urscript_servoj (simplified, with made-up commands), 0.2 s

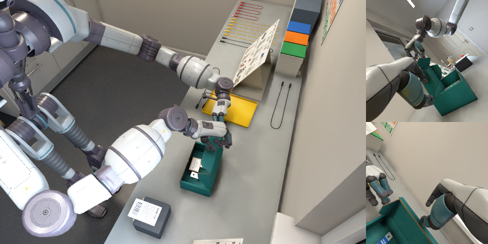R joints 86 25 -79 98 25 -62 53, 803 98 1017, 33 1 -95, 85 43 30, 19, tips 22 31 154, 22 86 155, 9 55 93. L joints 53 42 -40 66 143 -64 -105, 764 234 896, 28 -70 -66, -9 66 -74, 23, tips 21 -27 153, 22 -88 155, 9 -54 93. Torso joints 522. Base. Camera 890 -460 1878, -24 56 -79, 92 38 -1
right: servoj([1.4957, 0.4322, -1.3844, 1.7097, 0.4298, -1.0833, 0.9271])
right: rq_move(215)
right: set_thumb([0.022, 0.031, 0.154])
right: set_index([0.022, 0.086, 0.155])
right: set_middle([0.009, 0.055, 0.093])
left: servoj([0.9173, 0.7341, -0.6955, 1.1553, 2.4892, -1.1157, -1.8288])
left: rq_move(205)
left: set_thumb([0.021, -0.027, 0.153])
left: set_index([0.022, -0.088, 0.155])
left: set_middle([0.009, -0.054, 0.093])
set_torso([0.522])
set_base([0.000, 0.000, 0.0000])

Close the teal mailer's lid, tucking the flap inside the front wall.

right: servoj([1.4855, 0.4436, -1.3872, 1.7495, 0.4789, -1.1231, 0.9331])
right: rq_move(213)
right: set_thumb([0.021, 0.030, 0.154])
right: set_index([0.023, 0.085, 0.155])
right: set_middle([0.009, 0.054, 0.092])
left: servoj([0.9019, 0.7347, -0.6939, 1.1743, 2.4860, -1.0990, -1.8288])
set_base([0.000, 0.000, -0.0001])
